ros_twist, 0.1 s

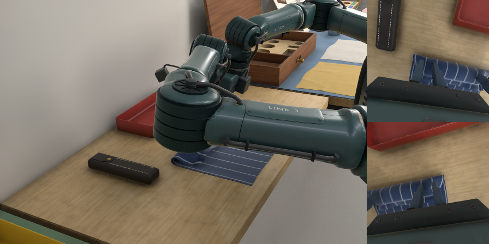R 480 -81 45, 26 0 -97, 0 -100 0, 22. L 485 77 46, 26 1 -97, -1 -100 -1, 22. Base. Camera 48 859 513, 45 -78 -43, -88 -48 -4

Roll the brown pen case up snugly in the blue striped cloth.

right_twist: {linear: {x: -0.120, y: -0.004, z: -0.014}, angular: {x: 0.01, y: 0.10, z: 0.00}}
right_gripper: {position: 0.022}
left_twist: {linear: {x: -0.120, y: 0.005, z: -0.016}, angular: {x: 0.01, y: 0.09, z: 0.00}}
left_gripper: {position: 0.022}
cmd_vel: {linear: {x: 0.000, y: 0.000}, angular: {z: 0.00}}
